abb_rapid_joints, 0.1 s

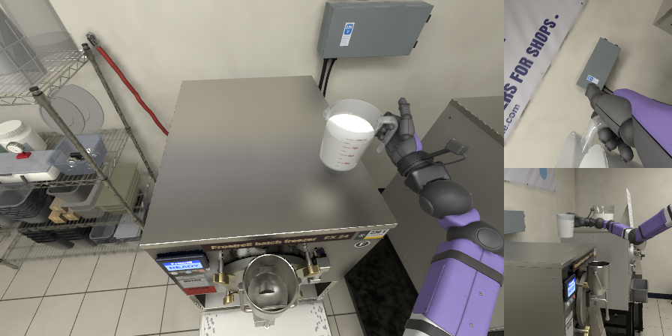R joints 45 55 56 -53 -7 119, 703 -329 1570, 69 69 21, 72 -68 -11, 0, tips 53 100 78, 21 31 63, 5 34 71, -11 29 64, -28 49 84. Torso joints 593. Base. Head -5 48. Camera 279 -7 1875, 67 -6 -74, -9 -100 0
MoveAbsJ [44.9,55.1,56.0,-53.3,-6.9,119.0], vmax, fine, tool0;
g_MoveTo 0.0;
Set_thumb [53.3,99.8,77.7];
Set_index [20.5,30.5,63.3];
Set_middle [4.8,33.6,71.3];
Set_ring [-11.1,29.1,63.6];
Set_little [-28.3,48.6,84.4];
Set_torso [593.2];
Set_base [0.0,0.0,0.0];
Set_head [-5.0,47.9];

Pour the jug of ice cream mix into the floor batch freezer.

MoveAbsJ [44.9,55.1,56.3,-53.3,-7.5,120.2], vmax, fine, tool0;
Set_thumb [53.4,99.7,77.8];
Set_index [21.6,32.0,59.3];
Set_middle [4.8,34.0,67.0];
Set_ring [-11.2,29.4,60.3];
Set_little [-28.5,46.7,82.6];
Set_base [-25.9,0.0,0.0];
Set_head [-5.0,48.0];
